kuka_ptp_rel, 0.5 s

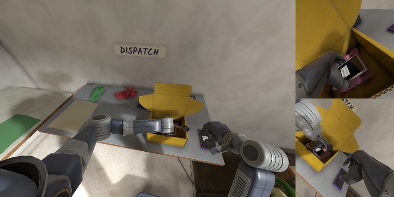R joints 29 9 -14 132 23 -94 -16, 422 -218 203, 20 5 -98, 95 22 21, 15, tips 15 26 124, 15 67 125, 7 44 74, -10 41 66, -22 39 59. L joints 8 59 -91 76 23 -71 77, 531 -42 45, 0 1 -100, -100 5 0, 62, tips 15 -9 124, 20 -86 125, 4 -86 125, -12 -85 122, -27 -82 109. Torso joints 617. Base. Head 10 42. Camera 116 14 685, 73 13 -67, 17 -98 0

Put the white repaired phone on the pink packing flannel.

R: GRIP(14.1)
L: PTP_REL {A1 -0.48, A2 -1.17, A3 -1.10, A4 -1.87, A5 -1.13, A6 1.94, A7 0.99}
L: GRIP(47.9)
L: SET_thumb({thumb_x 1.5, thumb_y 2.0, thumb_z 1.1})
L: SET_index({index_x -0.6, index_y -1.1, index_z 0.1})
L: SET_middle({middle_x -0.3, middle_y -0.9, middle_z 0.2})
L: SET_ring({ring_x -0.3, ring_y -1.2, ring_z 0.2})
